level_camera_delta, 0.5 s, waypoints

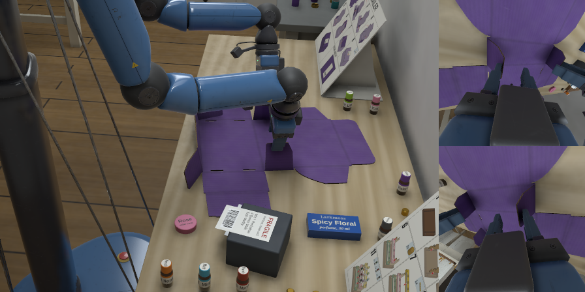R 160 769 1113, -3 91 40, 7 40 -91, 45. L 149 759 1286, 4 92 -40, 8 -40 -91, 44. Base. Camera 851, 1 58 81, 100 -2 0

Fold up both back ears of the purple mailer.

R499543538502500501499 L503553463498500500501 B500500500
